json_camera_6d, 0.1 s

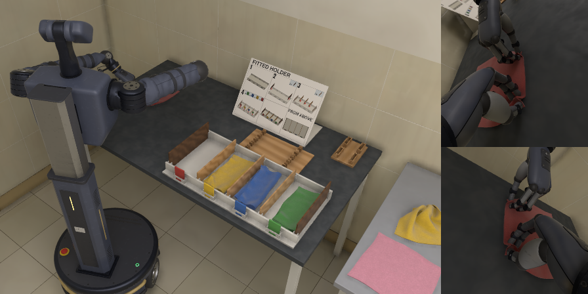R -392 -230 2271, -5 72 69, -52 -61 60, 6, tips 16 39 122, 23 58 124, 6 60 124, -10 41 57, -22 41 51. L -494 -287 2332, 3 76 65, -95 -19 26, 10, tips 16 -36 122, 23 -61 124, 6 -61 124, -10 -42 58, -22 -41 53. Base. Camera 1336, 2 -75 -66
{"right": {"position": [-0.392, -0.230, 2.271], "rotation": [-0.854, 0.328, -0.405, -0.518, -0.613, 0.597], "gripper": 0.006, "thumb": [0.016, 0.039, 0.122], "index": [0.023, 0.058, 0.124], "middle": [0.006, 0.060, 0.124], "ring": [-0.010, 0.041, 0.057], "little": [-0.022, 0.041, 0.051]}, "left": {"position": [-0.494, -0.287, 2.332], "rotation": [-0.324, 0.621, -0.714, -0.946, -0.191, 0.263], "gripper": 0.010, "thumb": [0.016, -0.036, 0.122], "index": [0.023, -0.061, 0.124], "middle": [0.006, -0.061, 0.124], "ring": [-0.010, -0.042, 0.058], "little": [-0.022, -0.041, 0.053]}, "base": [0.000, 0.000, 0.000]}

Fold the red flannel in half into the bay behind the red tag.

{"right": {"position": [-0.392, -0.229, 2.275], "rotation": [-0.854, 0.328, -0.404, -0.518, -0.614, 0.595], "gripper": 0.002, "thumb": [0.016, 0.042, 0.121], "index": [0.023, 0.057, 0.124], "middle": [0.006, 0.058, 0.123], "ring": [-0.010, 0.043, 0.057], "little": [-0.021, 0.041, 0.051]}, "left": {"position": [-0.493, -0.284, 2.335], "rotation": [-0.324, 0.619, -0.716, -0.946, -0.185, 0.267], "gripper": 0.000, "thumb": [0.017, -0.048, 0.119], "index": [0.022, -0.056, 0.123], "middle": [0.006, -0.056, 0.122], "ring": [-0.010, -0.042, 0.058], "little": [-0.022, -0.041, 0.052]}, "base": [0.000, 0.000, 0.000]}
